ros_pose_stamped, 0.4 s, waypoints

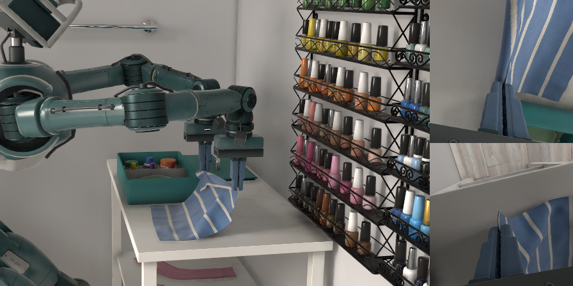R 540 -234 839, -1 0 -100, -100 -1 1, 2. L 513 18 826, -1 -1 -100, -100 0 1, 2. Base. Camera 129 -1768 1273, 22 95 -20, 98 -22 2
right_pose: {position: {x: 0.5396, y: -0.2341, z: 0.8394}, orientation: {x: 0.711, y: -0.703, z: -0.003, w: 0.002}}
right_gripper: {position: 0.0021}
left_pose: {position: {x: 0.5134, y: 0.0184, z: 0.8259}, orientation: {x: 0.708, y: -0.706, z: 0.002, w: 0.006}}
left_gripper: {position: 0.0016}
base: {forward: 0.0000, left: 0.0000, turn_left: 0.000}

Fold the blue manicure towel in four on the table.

right_pose: {position: {x: 0.5165, y: -0.2249, z: 0.8305}, orientation: {x: 0.702, y: -0.712, z: 0.001, w: 0.003}}
right_gripper: {position: 0.0004}
left_pose: {position: {x: 0.4986, y: 0.0312, z: 0.8200}, orientation: {x: 0.699, y: -0.715, z: -0.002, w: 0.005}}
left_gripper: {position: 0.0026}
